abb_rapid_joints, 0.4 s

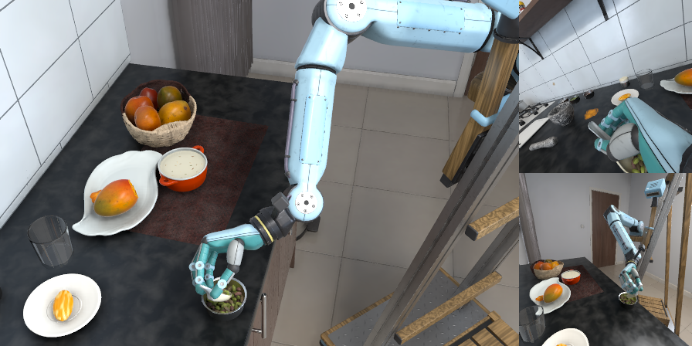R joints -59 75 46 93 4 -49 19, 166 754 130, -53 71 -47, 76 64 11, 9, tips 15 31 125, 21 56 126, 5 55 125, -12 55 121, -28 51 109. Torso joints 785. Camera -404 992 953, 63 -39 -67, -53 -85 -1
MoveAbsJ [-59.3,74.8,45.9,92.7,3.5,-49.4,19.4], vmax, fine, tool0;
g_MoveTo 9.2;
Set_thumb [15.0,31.3,125.0];
Set_index [21.0,56.0,126.2];
Set_middle [4.6,55.0,125.0];
Set_ring [-12.5,55.0,121.0];
Set_little [-27.9,50.7,109.0];
Set_torso [784.8];

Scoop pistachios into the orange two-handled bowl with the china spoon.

MoveAbsJ [-57.7,76.6,47.0,93.4,-1.1,-51.6,22.1], vmax, fine, tool0;
g_MoveTo 0.0;
Set_thumb [15.4,45.2,121.1];
Set_index [20.1,47.9,123.0];
Set_middle [4.6,52.9,123.9];
Set_ring [-12.1,52.2,119.7];
Set_little [-28.0,50.8,109.1];
